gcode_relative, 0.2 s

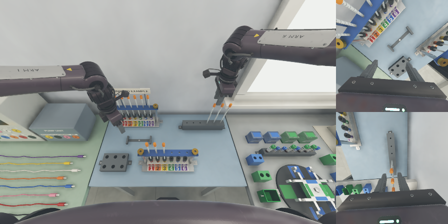R 573 -239 1111, 0 0 -100, 100 0 0, 31. L 476 239 1042, 0 0 -100, -75 -66 0, 80. Base. Head 0 52. Camera 132 0 1584, 61 0 -79, 0 -100 0

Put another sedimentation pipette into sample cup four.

T1 G91 G1 X0.0 Y0.4 Z-1.7
